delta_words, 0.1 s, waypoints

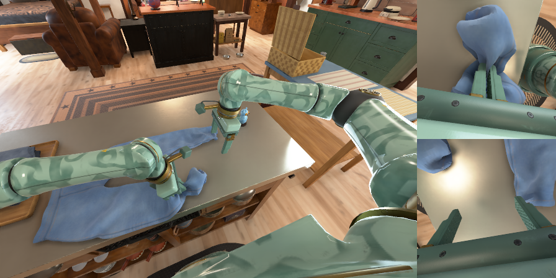R 38 413 359, -15 99 -4, -33 -1 94, 92. L -89 475 209, 29 95 10, 34 0 -94, 5. Base. Head -20 49. Camera 1409, 0 75 66, 100 0 0

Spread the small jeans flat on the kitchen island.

R right 14 up 3 near 43 tipnear 1 tipleft 3 open 7 L right 0 tipaway 0 close 5 B500499500 E500499
